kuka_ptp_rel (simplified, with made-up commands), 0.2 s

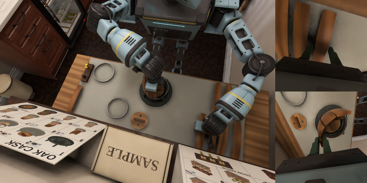R joints 150 7 -113 82 -57 78 154, 513 -2 216, 2 0 -100, -100 -2 -2, 13. L joints 121 35 -106 67 -82 78 30, 631 295 37, 0 0 -100, -1 -100 0, 51. Torso joints 389. Base. Camera 790 72 929, -31 -19 -93, -27 96 -11

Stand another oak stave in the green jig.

R: PTP_REL {A1 0.24, A2 0.14, A3 -0.66, A4 0.60, A5 0.17, A6 -0.78, A7 1.05}
R: GRIP(0.0)
L: PTP_REL {A1 0.86, A2 -0.27, A3 -1.53, A4 -0.12, A5 1.11, A6 -0.65, A7 -0.15}
